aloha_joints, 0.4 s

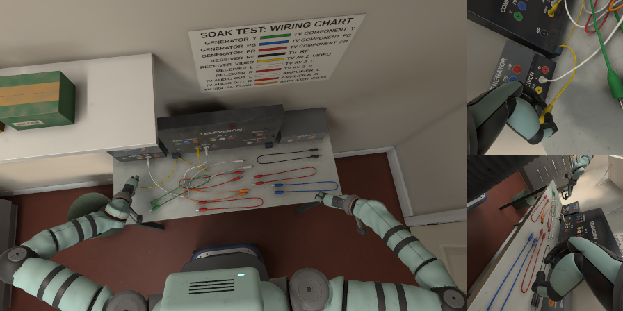R joints 88 126 -112 129 147 -27 -99, 349 -401 125, 39 -12 -91, 29 96 0, 8, tips 14 25 91, 15 54 92, 5 37 62. L joints 84 83 -110 123 16 -50 97, 488 304 43, 25 22 -94, -90 42 -14, 1, tips 15 -29 90, 16 -48 91, 6 -38 53. Torso joints 201. Base. Camera 224 -50 1218, 28 -4 -96, -12 -99 0
[1.460, 1.449, -1.928, 2.153, 0.284, -0.868, 1.686, 0.02, 0.015, -0.029, 0.090, 0.016, -0.048, 0.091, 0.006, -0.038, 0.053, 1.530, 2.198, -1.961, 2.247, 2.558, -0.471, -1.724, 0.10, 0.014, 0.025, 0.091, 0.015, 0.054, 0.092, 0.005, 0.037, 0.062, 0.201, 0.000, 0.000, 0.000]

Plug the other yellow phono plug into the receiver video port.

[1.368, 1.503, -1.852, 2.046, -0.124, -0.440, 1.615, 0.00, 0.016, -0.037, 0.086, 0.017, -0.040, 0.086, 0.006, -0.038, 0.052, 1.529, 2.196, -1.962, 2.247, 2.557, -0.469, -1.724, 0.10, 0.015, 0.025, 0.091, 0.015, 0.054, 0.092, 0.005, 0.037, 0.062, 0.201, 0.000, 0.000, 0.000]
